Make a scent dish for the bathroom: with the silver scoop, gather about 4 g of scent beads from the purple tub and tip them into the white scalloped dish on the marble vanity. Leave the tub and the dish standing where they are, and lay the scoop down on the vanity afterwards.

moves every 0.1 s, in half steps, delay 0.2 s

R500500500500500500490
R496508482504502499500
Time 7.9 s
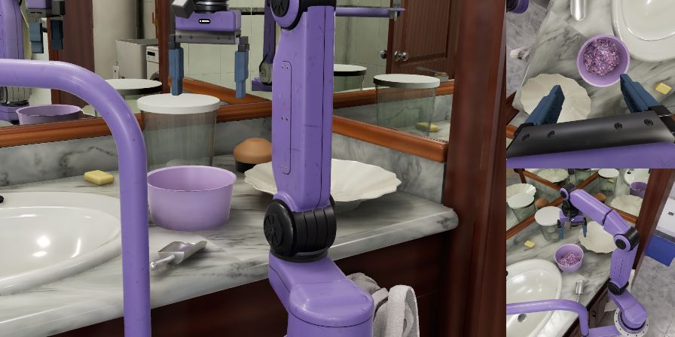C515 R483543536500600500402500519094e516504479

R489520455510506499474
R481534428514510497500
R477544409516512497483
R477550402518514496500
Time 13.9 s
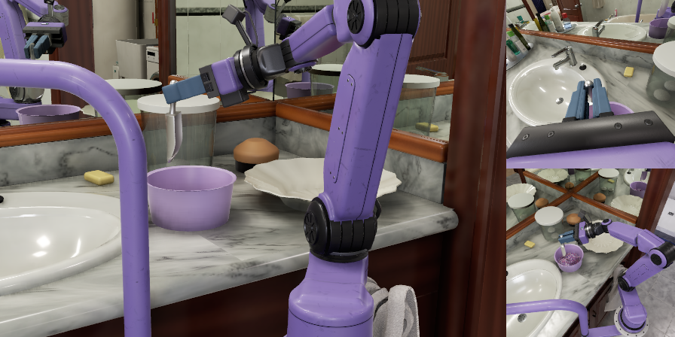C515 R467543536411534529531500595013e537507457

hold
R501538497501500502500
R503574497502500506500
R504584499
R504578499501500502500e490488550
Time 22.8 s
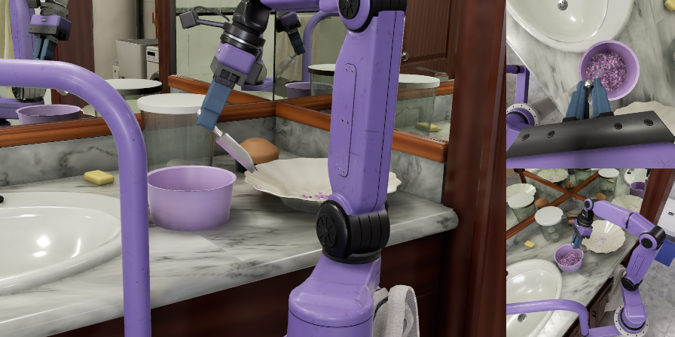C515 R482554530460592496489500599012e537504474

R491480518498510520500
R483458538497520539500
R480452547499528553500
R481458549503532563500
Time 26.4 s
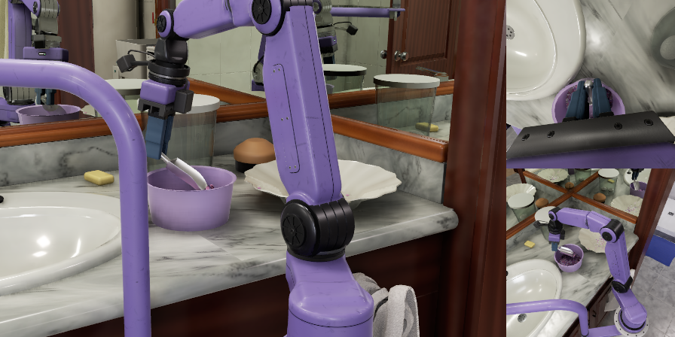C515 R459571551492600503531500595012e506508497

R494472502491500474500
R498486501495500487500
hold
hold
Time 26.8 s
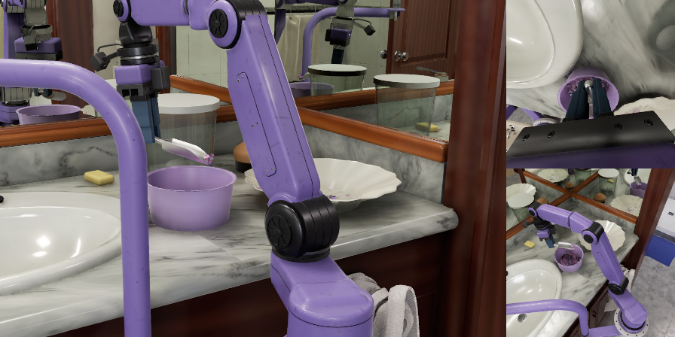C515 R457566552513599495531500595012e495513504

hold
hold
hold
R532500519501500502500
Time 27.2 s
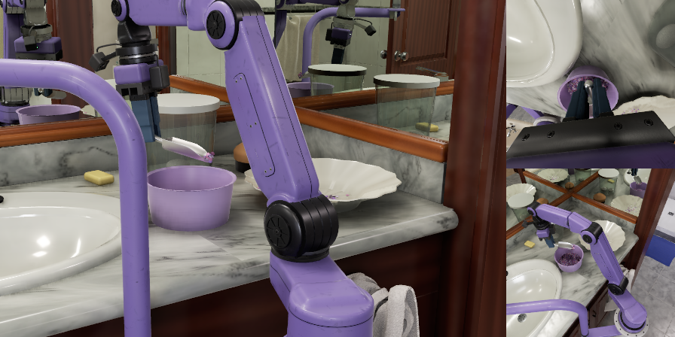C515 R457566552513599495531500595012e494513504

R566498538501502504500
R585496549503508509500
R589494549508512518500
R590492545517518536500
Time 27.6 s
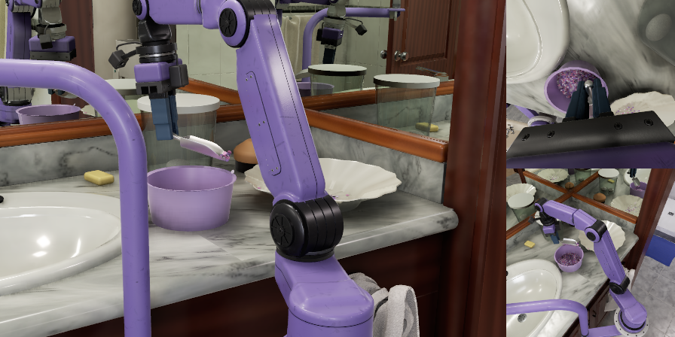C515 R469566559509600496533500594012e502511505

R588492539524522551500
R585488530527522552500
R579486519525518548500
R572486513526514544500e577488441
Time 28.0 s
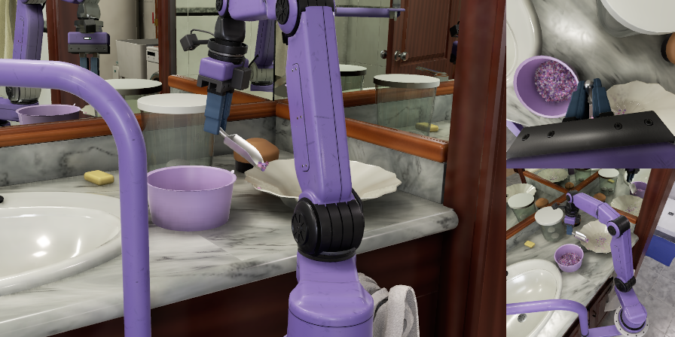C515 R489564567476596514547499588012e523506495

R568488506525512540500
R562490502524510538500
R557492499525508536500
R553494494524508532500
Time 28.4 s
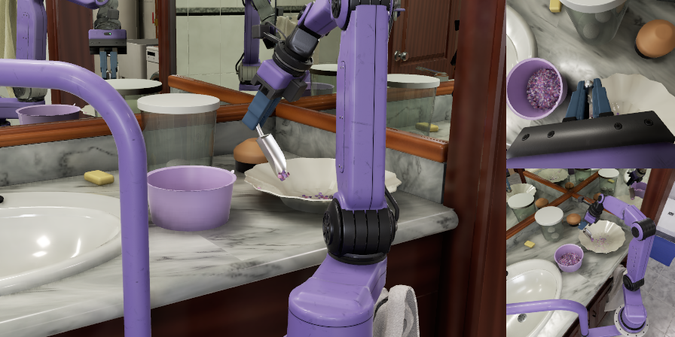C515 R504561569449579534556500583012e538504483

R550496491523506530500
R548498492523504530500
R549498494521504529500
R547498496519502525500
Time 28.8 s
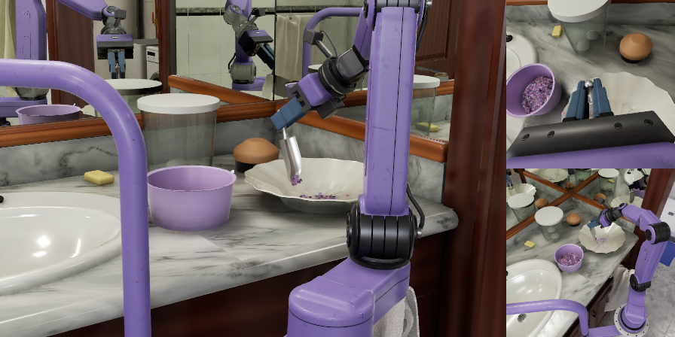C515 R516560567435557550560499580012e546504476

R547498496519500523500
R548498498518500521500
R546500499518500521500
R545502497518500521500
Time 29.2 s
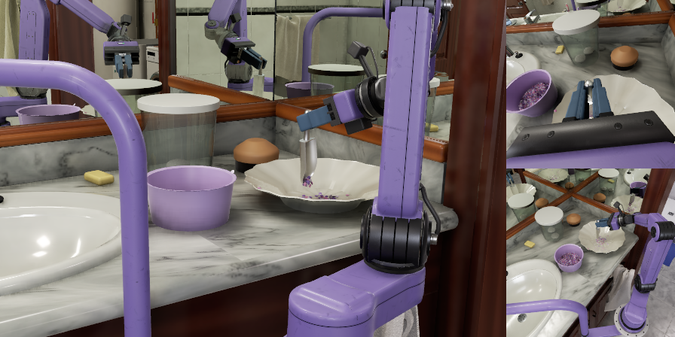C515 R527560566427536558561499579012e552504478

R544504493519498523500
R542500487521498529500
R543498483524500532500
R536498483523500530500
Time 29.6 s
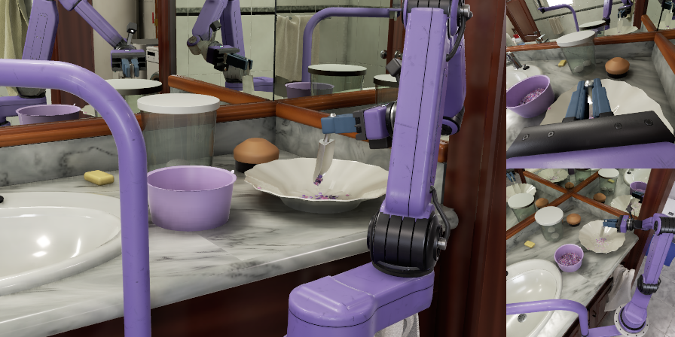C515 R537560565421512561561499579012e560507486

R527496486519500525500
R516496490512500517500
R501496496503500503500
R468484507483496476500
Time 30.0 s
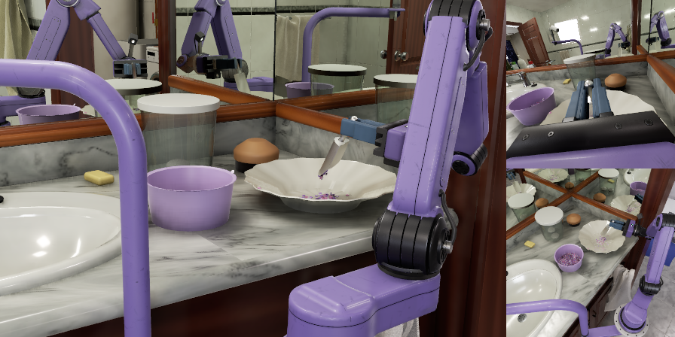C515 R543560562422488561562499579012e568511493

R438472515464490451500e432460414
R424472512458486440500
R421476504460484440500
R410480491466474440500
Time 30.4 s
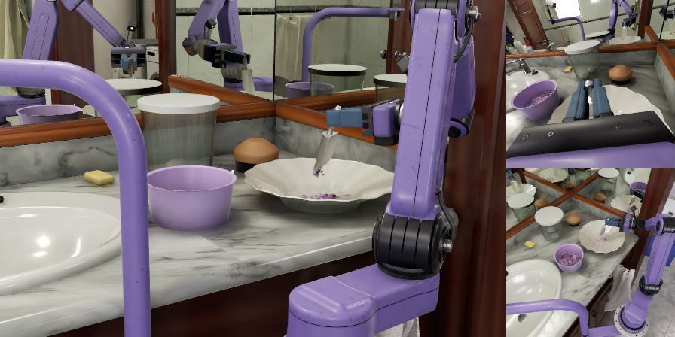C515 R532555564420525554555499583012e557505479

R399486472470458438500
R398494451475450439500
R405504434482450443500
R411512421489452451500
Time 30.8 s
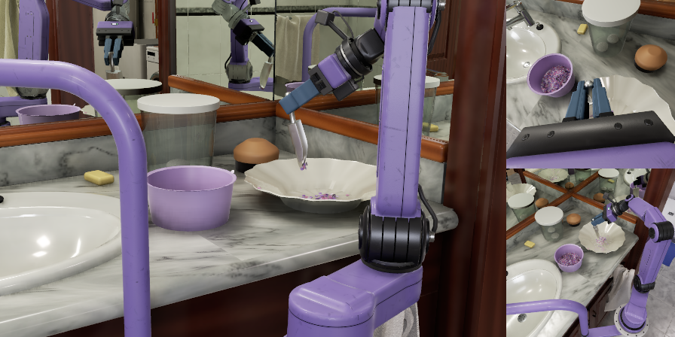C515 R510551558433571521528498596012e546504478

R417514413495452455500
R429514412498456463500
R445512420500462475500
R464510440501474485500
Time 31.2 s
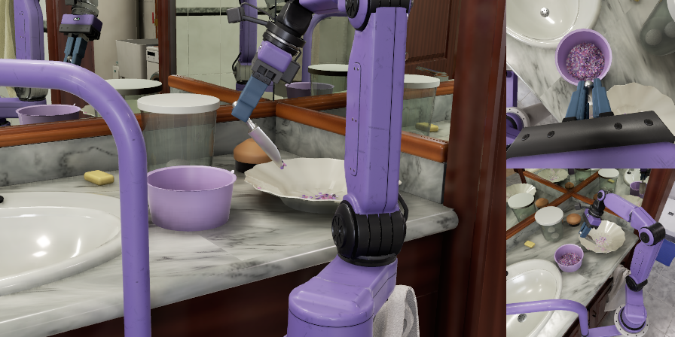C515 R492554539459591498492499600012e538504477

R484506472500488494500
hold
R500500500
R502500499500500500500
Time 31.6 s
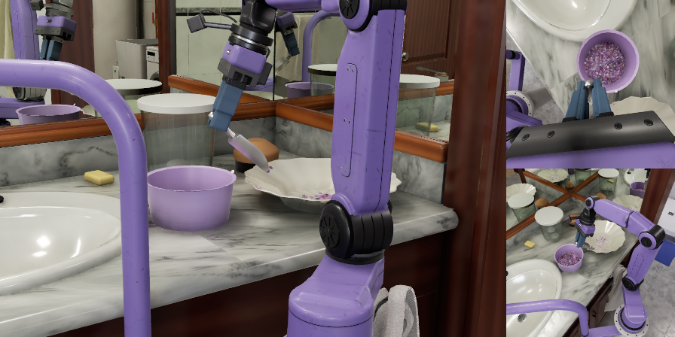C515 R487555531466594494480499598012e537504475

hold
hold
R499502496501498496500
R496520472504486480500
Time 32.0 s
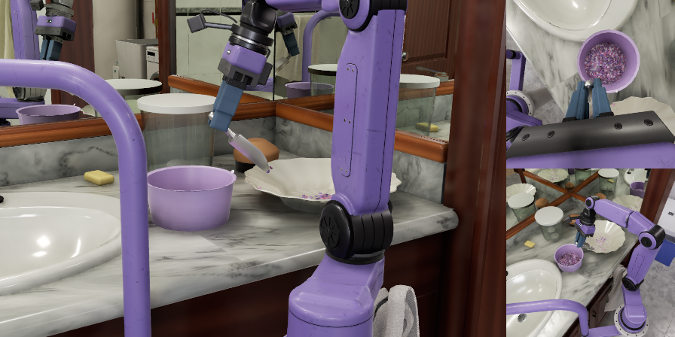C515 R487555531466594494480499598012e537504474

R497538444508472463500
R502554432514466455500
R507566430518468454500
R513572434520474459500
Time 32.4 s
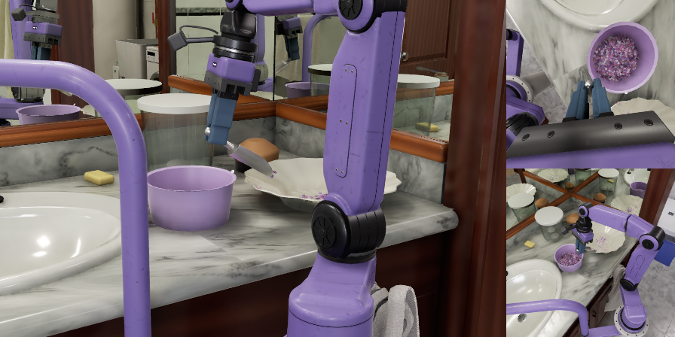C515 R487563521490599496463500593012e536504472

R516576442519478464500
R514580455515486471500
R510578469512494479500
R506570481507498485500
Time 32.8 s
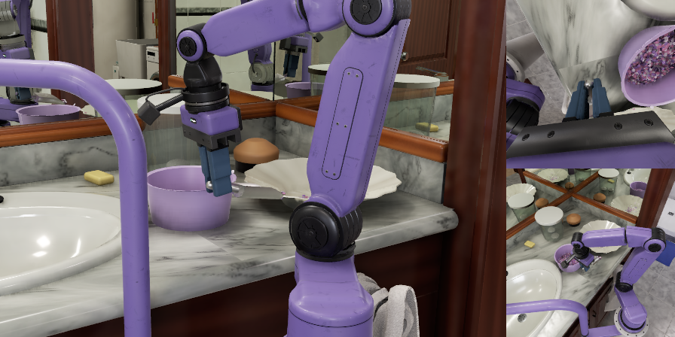C515 R490580508518598511448500585012e537505472

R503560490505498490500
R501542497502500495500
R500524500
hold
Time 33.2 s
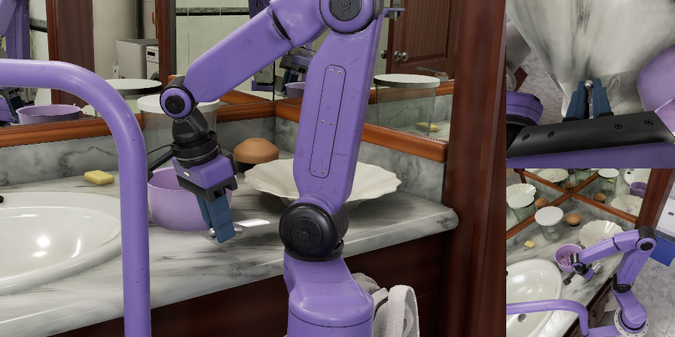C515 R491594506526595516447501585012e529504475

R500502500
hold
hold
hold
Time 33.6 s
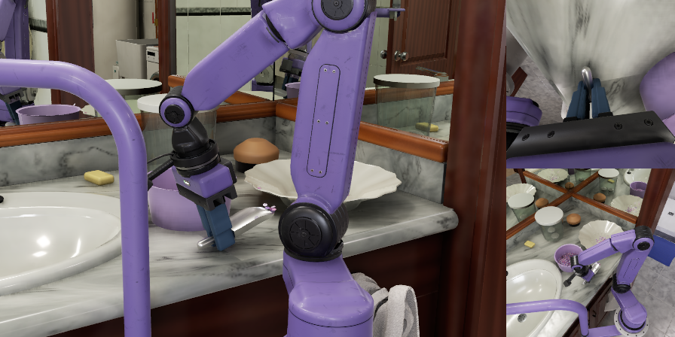C515 R491595506526595516447501585011e528504476

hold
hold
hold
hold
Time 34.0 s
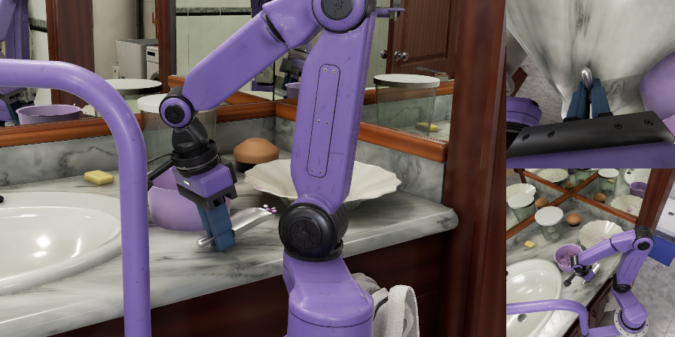C515 R491595506526595516447501585011e528504476

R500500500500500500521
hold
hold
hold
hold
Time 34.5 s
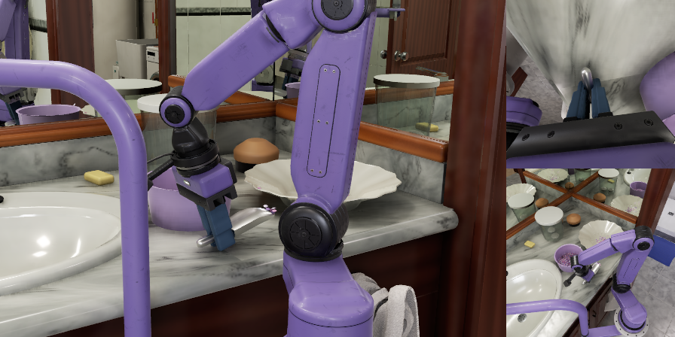C515 R491595506526595516447501585019e528504476

hold
R500498500500500500508
R500480500
R498454501503500501512
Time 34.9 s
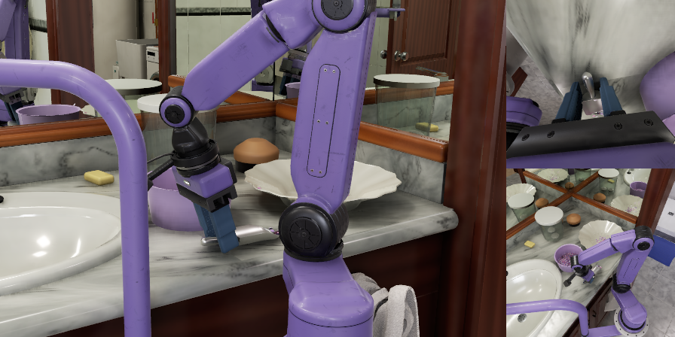C515 R491595506526595516447501585040e529504476

R496428499501500502500
R494408496498500505508e544504491
R492404494494500508500
R489410493491500512500
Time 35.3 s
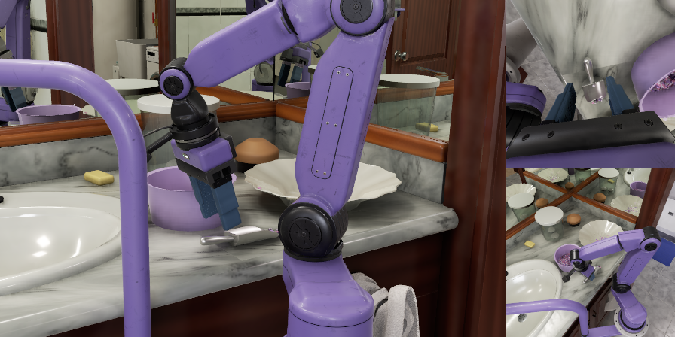C515 R490580505524596516447499585060e537505473

R494438494494500508500
R497476499
hold
R500500500
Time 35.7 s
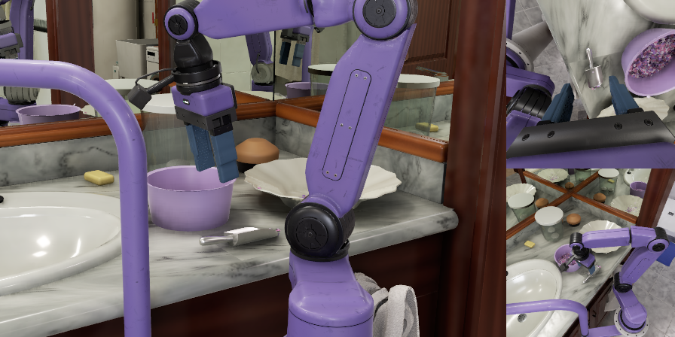C515 R488566504518598512447499585060e540506472

hold
hold
hold
hold
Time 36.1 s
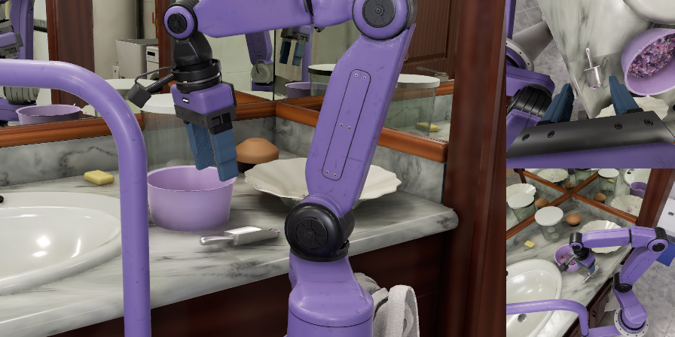C515 R488566504518598512447499585060e540506472

hold
hold
hold
hold
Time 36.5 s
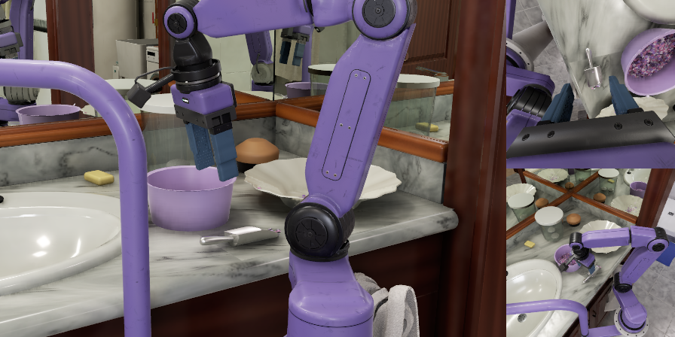C515 R488566504519597512447499585060e540506472

hold
hold
hold
hold
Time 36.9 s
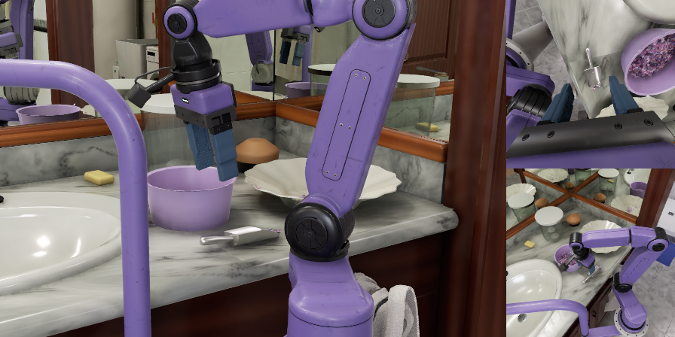C515 R488566504519597512447499585060e540506472

hold
hold
hold
hold
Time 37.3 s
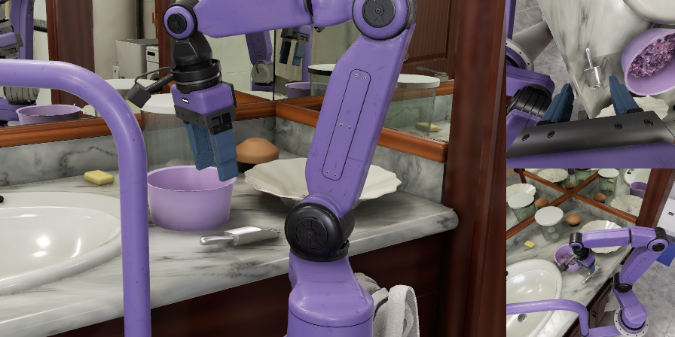C515 R488566504519597512447499585060e540506472

done
